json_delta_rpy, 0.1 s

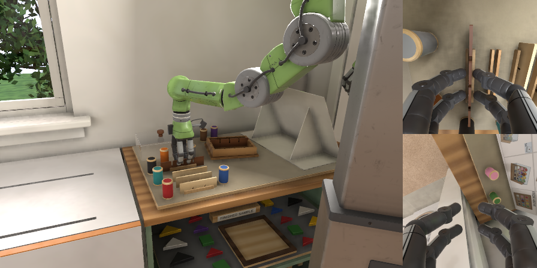R 709 -52 250, 22 20 -96, -27 95 14, 24, tips 18 -20 147, 18 20 147, -18 20 147, -18 -20 147. L 282 549 50, 0 0 -100, -80 -60 1, 8, tips 18 11 147, 18 -13 147, -18 -13 147, -18 14 147. Base. Camera -588 233 494, 90 26 -35, 28 -96 1

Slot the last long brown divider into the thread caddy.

{"left": {"position": {"x": -0.3, "y": -0.3, "z": -0.8}, "grip": 0.00, "thumb": {"thumb_x": 0.0, "thumb_y": -1.5, "thumb_z": 0.0}, "index": {"index_x": 0.0, "index_y": 1.4, "index_z": 0.0}, "middle": {"middle_x": 0.0, "middle_y": 1.5, "middle_z": 0.0}, "ring": {"ring_x": 0.0, "ring_y": -1.5, "ring_z": 0.0}}}
